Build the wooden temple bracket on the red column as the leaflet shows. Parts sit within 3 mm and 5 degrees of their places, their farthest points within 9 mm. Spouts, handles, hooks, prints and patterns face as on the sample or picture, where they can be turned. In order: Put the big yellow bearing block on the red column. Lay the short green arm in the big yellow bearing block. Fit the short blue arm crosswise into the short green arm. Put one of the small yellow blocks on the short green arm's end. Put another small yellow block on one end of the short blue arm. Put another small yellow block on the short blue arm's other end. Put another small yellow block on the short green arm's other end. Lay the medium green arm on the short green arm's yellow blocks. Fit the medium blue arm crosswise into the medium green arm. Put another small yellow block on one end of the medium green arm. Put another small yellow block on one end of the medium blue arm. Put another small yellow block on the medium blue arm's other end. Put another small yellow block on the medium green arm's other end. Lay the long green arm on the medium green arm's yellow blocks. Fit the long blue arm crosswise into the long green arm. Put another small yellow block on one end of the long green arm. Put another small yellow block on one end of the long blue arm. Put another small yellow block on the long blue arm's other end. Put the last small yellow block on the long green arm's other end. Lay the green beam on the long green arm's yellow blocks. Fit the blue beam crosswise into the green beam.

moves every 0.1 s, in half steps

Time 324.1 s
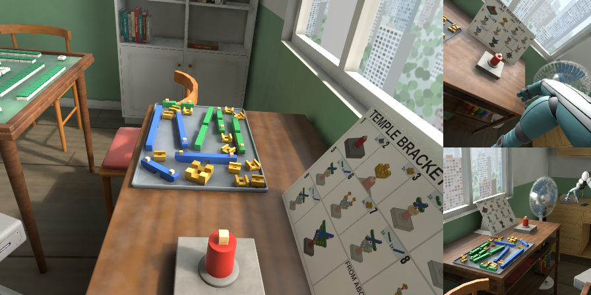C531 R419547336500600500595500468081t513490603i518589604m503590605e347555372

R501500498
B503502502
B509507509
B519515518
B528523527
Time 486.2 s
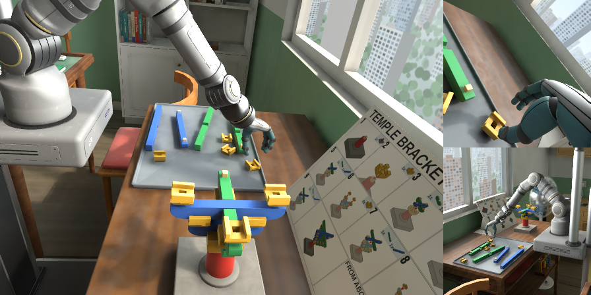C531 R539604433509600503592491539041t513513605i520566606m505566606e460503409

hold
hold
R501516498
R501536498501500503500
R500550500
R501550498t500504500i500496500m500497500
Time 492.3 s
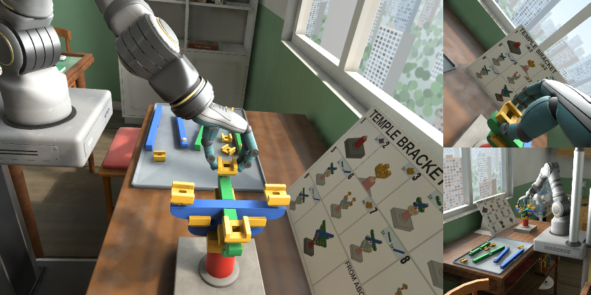C531 R515568359510599497599491509028t514518604i520559605m505558605e436486402

R498498503
R499502502
R500506500
R500510500
R500508500t499512498
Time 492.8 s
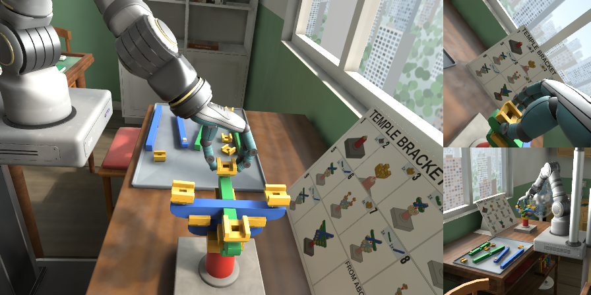C531 R514568359511599493599490511028t514518604i520559605m505558605e434485403

hold
hold
hold
R504502498501498503500
R505500499502496504500t500508498i499496499m500497499
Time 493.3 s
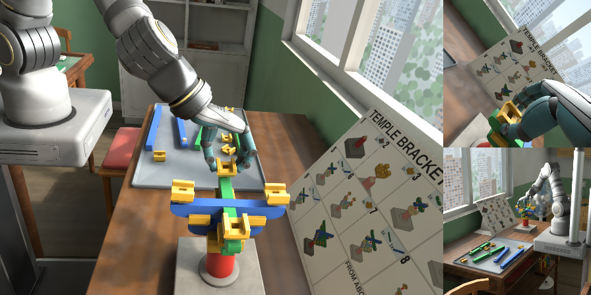C531 R514569360510599493599491511028t513519605i520559605m505559605e435485403

Rt500503500i500499500m500499500
Rt500499500i500501500m500501500
R501500498502500501500t500499500i500501500m500501500
Rt500499500i500502500m500502500
Rt500498500i500503500m500503500
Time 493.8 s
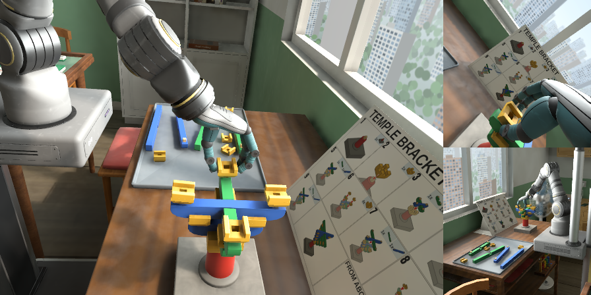C531 R515569359509599495599492512032t513516605i520561606m505561605e436486403

Rt500496500i500505500m500504500
Rm500504500
Rt500498500
hold
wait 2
R501478503
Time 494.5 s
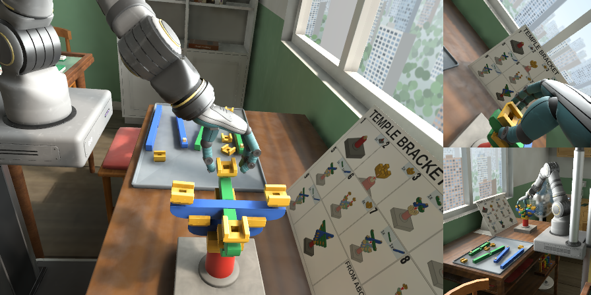C531 R515569359509599495599492512040t513513605i520565606m505565605e436486403

R498458511t500504500i500497500m500497500
R493452544t500506500i500494500m500495500
R487464581t500506500m500495500
R484488611i499498500m500499500
R483510624t500508498i499496499m500497499
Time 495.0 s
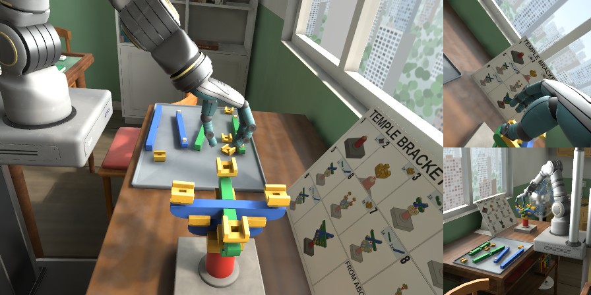C531 R513562371509599494599492512029t513519605i520560606m505560605e428481409

R482530629t500501500i500499500m500499500
R482540629t500499500
R483546627
R488548627
R495548627
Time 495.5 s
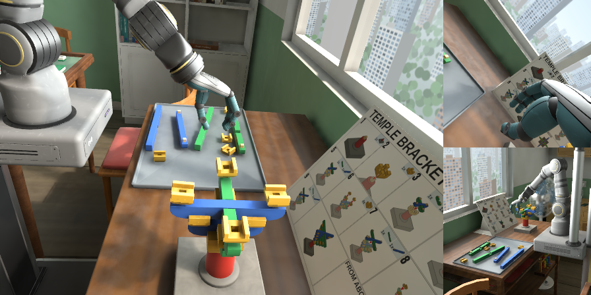C531 R509570398509599494599492512027t513520604i520559606m505560605e419479415

R500546623
R503538602
R506530577
R507524560e521504515
R506522552e524502526
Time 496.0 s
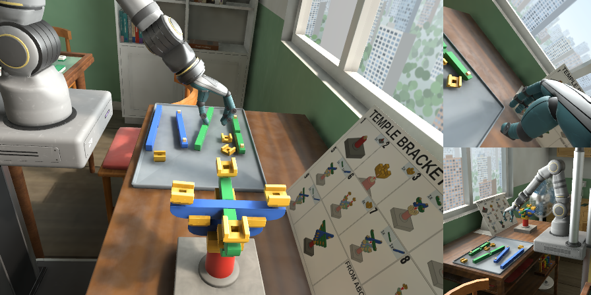C531 R509578419509599494599492512027t513520605i520559606m505560605e422480417

R508524561502500501500e531500542
R518538585e541514568
R529542608501502503500
R537542619501502503500
R542542622502504504500
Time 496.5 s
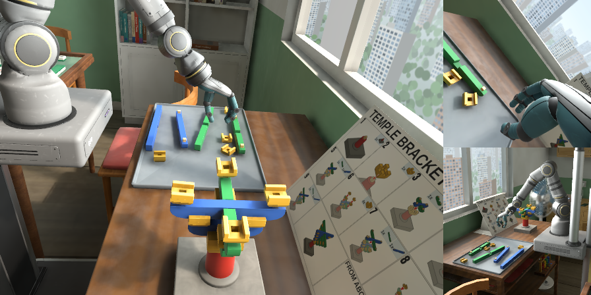C531 R512584435507600495599493512027t513520605i520559606m505560605e430483431

R545544621504504505500
R547544621506502506500
R548546619506502506500
R549546617506502506500
R547546613504502505500
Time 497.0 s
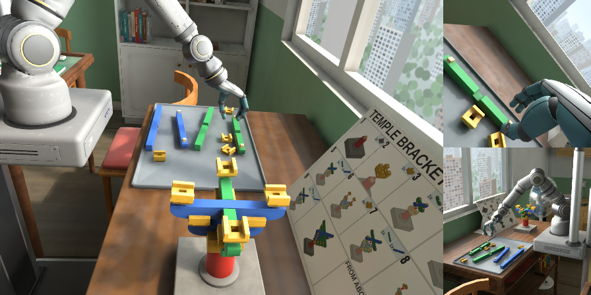C531 R523595463502600498600498509027t513520605i520559606m505560605e440495449

R542544601504502505500
R534540580
R525532556
R514520531
hold
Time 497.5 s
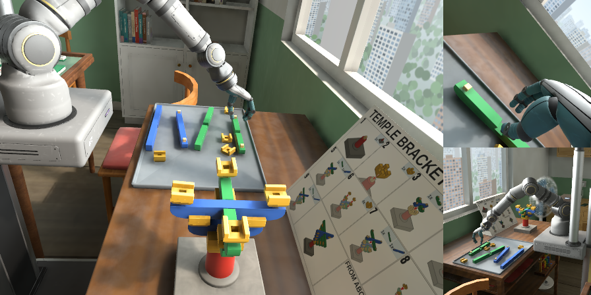C531 R530603480500600499600500508027t513520605i520559606m505560605e445507458

R502500501
hold
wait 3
R500498496
hold
hold
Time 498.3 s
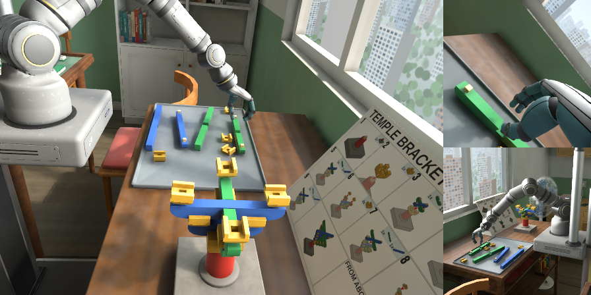C531 R530603480500600500600500508027t513520605i520559606m505560605e445507458

hold
R502516497502502501500
R502534497
R502550497
R501550498t500503500i500496500m500497500
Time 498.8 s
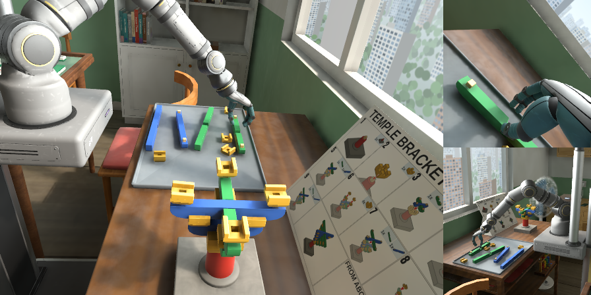C531 R530607480500600500600500507027t513520605i520559606m505560605e447510459

R501540498t500505500i500494500m500495500
R501528498t500505500i500494500
Rt500505500i500494500m500495500
Rt500504500i500494500m500495500
Rt500499500i500499500m500495500
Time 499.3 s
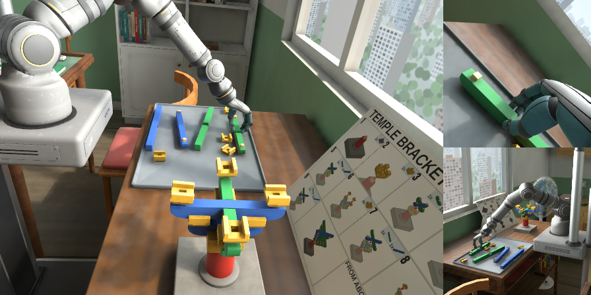C531 R530613480500600500600500507016t513524605i521552606m505553605e449514461

Rm500497500
Rt501508498i499495498m500498499
R499496497t501516496i498492498m500496498
R500478493t502520494i498490497m500494497
R502458485
R505438456i499489496m500493496
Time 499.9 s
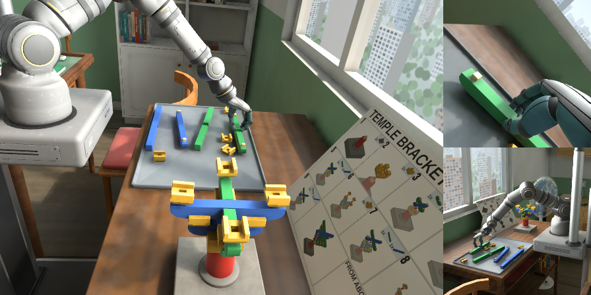C531 R530612480500600500600500507013t513526605i520551606m505552605e448511459

R509430426
R512428400
R513430387
R513434383
R513436380
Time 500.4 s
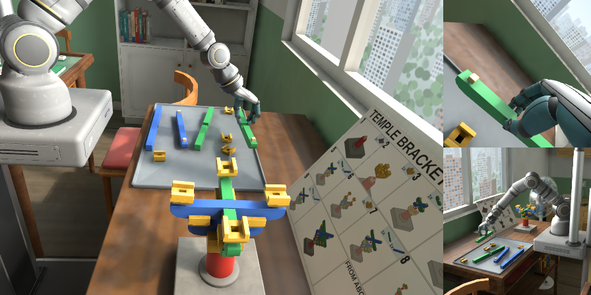C531 R532596460500600500600500507013t512525605i521550606m506552605e448498443

R514438378
R512438377
R509440378
R505440378
R500440377
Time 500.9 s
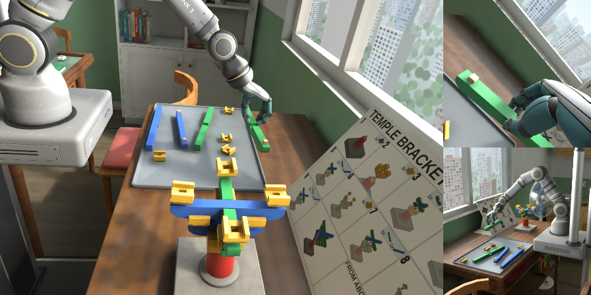C531 R535584437500600500600500507013t512525605i521550606m506552605e446490422

R499440376
R494440376
R490440376
R484440377t504518494
R481440378
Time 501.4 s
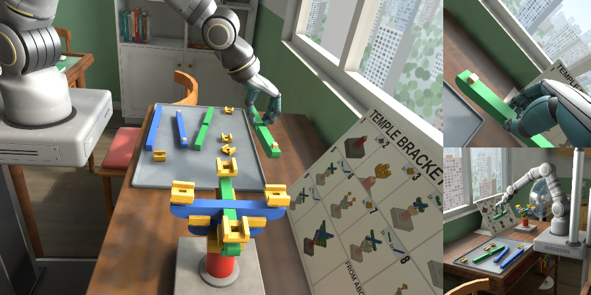C531 R534572411500600500600500507013t512525605i521550606m506552605e439486407

R477440377
R473442380
R468442381500502500500
R467442383
R462446383
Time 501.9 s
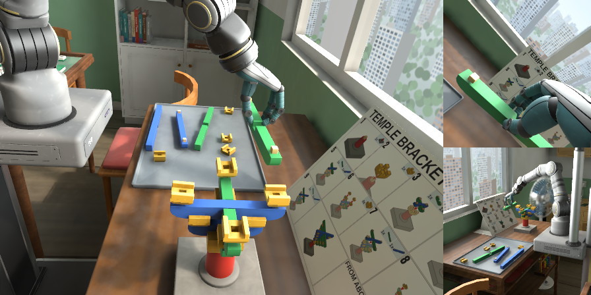C531 R528559385500600500600500507013t513525605i521550606m506551605e432485400

R461450382
R460456379499500502500
R460466379
R461492384
R466518396
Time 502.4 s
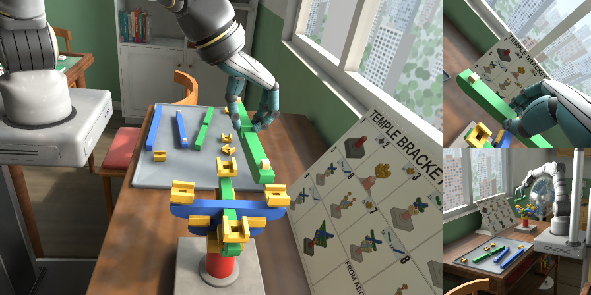C531 R520549359500600500600500506013t513525605i521550606m506551605e429486393

R475542425
R486548457
R496536484
hold
R500506500
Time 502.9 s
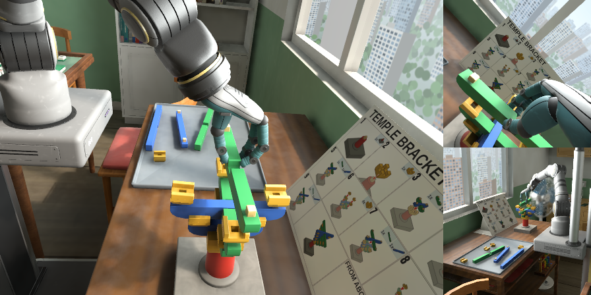C531 R516557347499600500600501506013t513525605i521550606m506551605e430489387

hold
hold
hold
R500498500500502500500t505518494m499493498
R500504500498504499500
R499512497497510501500
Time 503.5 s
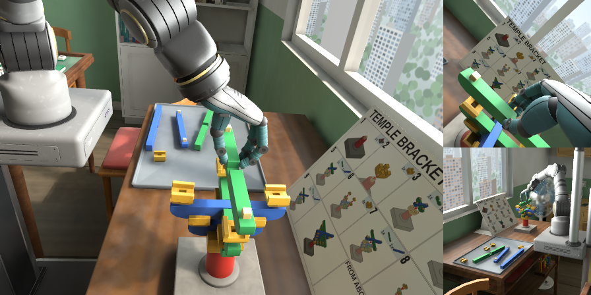C531 R516557346500600500600500505013t514525605i521550606m506551605e430489388

R501520498497512501500
R501522498
R502520501
R500518500
R500514500t502518494i497489496m499495497
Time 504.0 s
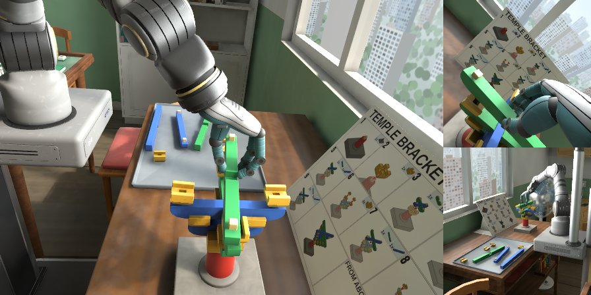C531 R516562346499600499600501500013t515525605i521550606m506551605e430489388

hold
hold
hold
hold
R501496498
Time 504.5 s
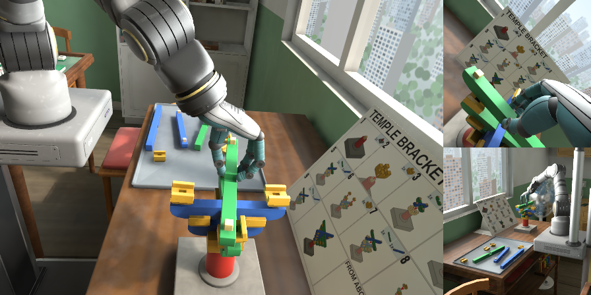C531 R515562346499600498600501500013t515525605i521550606m505550604e430489387

R501492498t501518494m500496499
R501492498500490500500
R503494499502480501500
R503498499
R503502499502490501500
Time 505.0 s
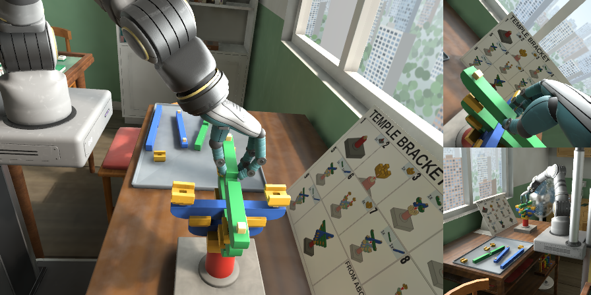C531 R516562346499600499600501508013t514525605i521550606m505551605e431491386

R503506499
R502508501
hold
R500504500t501518494m500495498
R500502500
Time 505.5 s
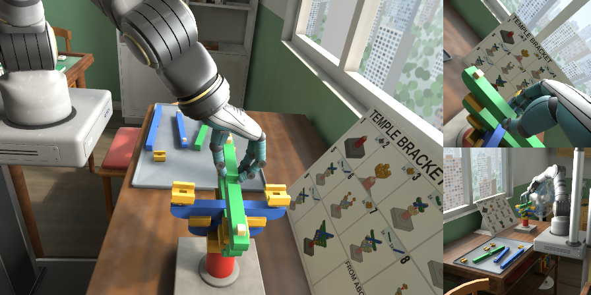C531 R516563346499600499600501509013t514525605i521551606m505551605e431491385

hold
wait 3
R502500501
R501500503
Rt500518494
hold
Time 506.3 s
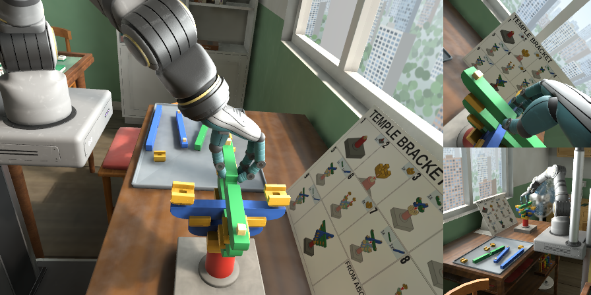C531 R516563346499600499600501509013t514525605i521551606m505551605e431491385

hold
R501504503497500498500t500521492i497488495m500493497
R498508503496500495500t501527489i497485494m499490496
R498514503t502528488i497484494m499490495
R499516502
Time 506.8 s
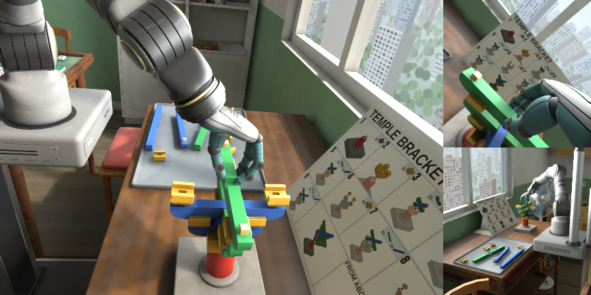C531 R515564346501600497600499509012t513526605i522550606m505551605e430490386

R502516501
R502518501
R502518501i495484493
R500518500
hold
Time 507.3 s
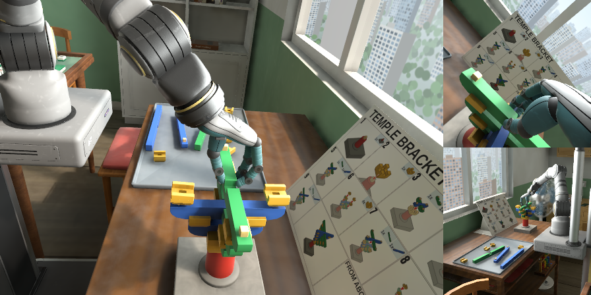C531 R515566347501600497600499509012t513526604i520550606m505551605e430491385

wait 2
R502506501500500500500
R502500501500502500500t502521492i498488495m500492497
Rt501507498i499496499m500497499
R502500501t500499500i500501500m500501500
Rt500499500i500501500m500501500
